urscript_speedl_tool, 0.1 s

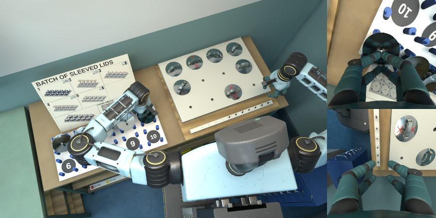R 484 1050 494, 0 100 0, -35 0 94, 25, tips 19 -21 131, 19 21 131, -19 20 131, -19 -21 131. L -98 1166 434, 0 100 0, -64 0 -77, 0, tips 18 6 131, 19 -8 131, -19 -5 130, -19 4 130. Base. Camera 2057, 0 93 36, 100 0 0

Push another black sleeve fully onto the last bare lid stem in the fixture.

speedl(in_tool([-0.003, -0.004, 0.000, 0.00, 0.00, 0.00]), a=5) # right
rq_move(197) # right
set_thumb([0.000, 0.000, 0.000]) # right
set_index([0.000, 0.000, 0.000]) # right
set_middle([0.000, 0.000, 0.000]) # right
set_ring([0.000, 0.000, 0.000]) # right
speedl(in_tool([0.002, 0.000, 0.020, 0.00, 0.00, 0.00]), a=5) # left
rq_move(255) # left
set_thumb([0.000, 0.000, 0.000]) # left
set_index([0.000, 0.000, 0.000]) # left
set_middle([0.000, 0.000, 0.000]) # left
set_ring([0.000, 0.000, 0.000]) # left
set_base([0.000, 0.000, 0.00])
